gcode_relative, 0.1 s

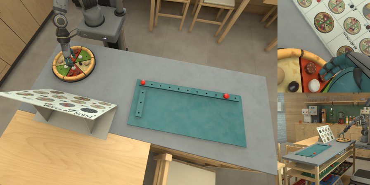R 463 31 69, -1 0 -100, 98 21 -1, 44, tips 13 11 105, 18 68 106, 3 67 105. Base. Camera 880 542 763, -40 -11 -91, -24 97 -1

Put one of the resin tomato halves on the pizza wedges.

G91 G1 X1.3 Y25.0 Z0.0 A0.2 B-0.1 C0.3 S44.4
